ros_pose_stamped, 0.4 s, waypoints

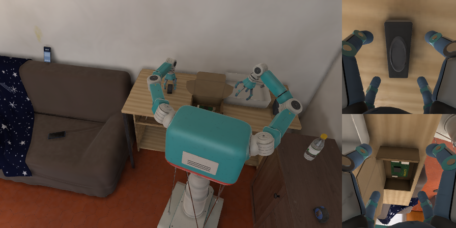R 498 -100 220, 0 31 -95, -87 48 15, 100, tips 0 -57 123, 57 0 123, 0 56 123, -56 0 123. L 592 464 46, -1 1 -100, 90 -44 -1, 97, tips 0 55 123, 55 0 123, 0 -55 123, -55 0 123. Base. Camera -801 -102 1155, 67 27 -69, 39 -92 2
right_pose: {position: {x: 0.4984, y: -0.0995, z: 0.2198}, orientation: {x: -0.494, y: 0.855, z: 0.134, w: 0.079}}
right_gripper: {position: 0.0999}
right_thumb: {thumb_x: 0.0000, thumb_y: -0.0569, thumb_z: 0.1230}
right_index: {index_x: 0.0567, index_y: 0.0000, index_z: 0.1232}
right_middle: {middle_x: 0.0000, middle_y: 0.0565, middle_z: 0.1231}
right_ring: {ring_x: -0.0565, ring_y: 0.0000, ring_z: 0.1231}
left_pose: {position: {x: 0.5925, y: 0.4644, z: 0.0458}, orientation: {x: -0.848, y: -0.531, z: 0.001, w: 0.004}}
left_gripper: {position: 0.0970}
left_thumb: {thumb_x: 0.0000, thumb_y: 0.0550, thumb_z: 0.1229}
left_index: {index_x: 0.0548, index_y: 0.0000, index_z: 0.1230}
left_middle: {middle_x: 0.0000, middle_y: -0.0554, middle_z: 0.1234}
left_ring: {ring_x: -0.0552, ring_y: 0.0000, ring_z: 0.1231}
base: {forward: 0.0000, left: 0.0000, turn_left: 0.000}

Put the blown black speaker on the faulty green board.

right_pose: {position: {x: 0.4984, y: -0.0996, z: 0.2199}, orientation: {x: -0.494, y: 0.855, z: 0.134, w: 0.080}}
right_gripper: {position: 0.1003}
right_thumb: {thumb_x: 0.0000, thumb_y: -0.0571, thumb_z: 0.1230}
right_index: {index_x: 0.0571, index_y: 0.0000, index_z: 0.1230}
right_middle: {middle_x: 0.0000, middle_y: 0.0568, middle_z: 0.1230}
right_ring: {ring_x: -0.0568, ring_y: 0.0000, ring_z: 0.1230}
left_pose: {position: {x: 0.5924, y: 0.4640, z: 0.0420}, orientation: {x: -0.849, y: -0.528, z: -0.001, w: 0.002}}
left_gripper: {position: 0.0969}
left_thumb: {thumb_x: 0.0000, thumb_y: 0.0552, thumb_z: 0.1231}
left_index: {index_x: 0.0551, index_y: 0.0000, index_z: 0.1231}
left_middle: {middle_x: 0.0000, middle_y: -0.0555, middle_z: 0.1231}
left_ring: {ring_x: -0.0553, ring_y: 0.0000, ring_z: 0.1234}
base: {forward: 0.0000, left: 0.0000, turn_left: 0.001}
